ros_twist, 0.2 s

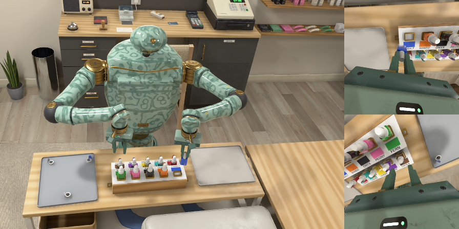R 431 -121 145, 2 0 -100, -22 -98 -1, 34. L 492 168 165, -1 0 -100, -25 -97 0, 14. Base. Camera 1553 -163 1268, -76 18 -62, 15 98 9

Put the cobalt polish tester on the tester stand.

right_twist: {linear: {x: -0.095, y: -0.199, z: -0.058}, angular: {x: 0.00, y: 0.01, z: -0.29}}
right_gripper: {position: 0.034}
left_twist: {linear: {x: 0.094, y: -0.104, z: -0.030}, angular: {x: -0.01, y: 0.00, z: 0.69}}
left_gripper: {position: 0.000}
cmd_vel: {linear: {x: 0.000, y: 0.000}, angular: {z: 0.00}}
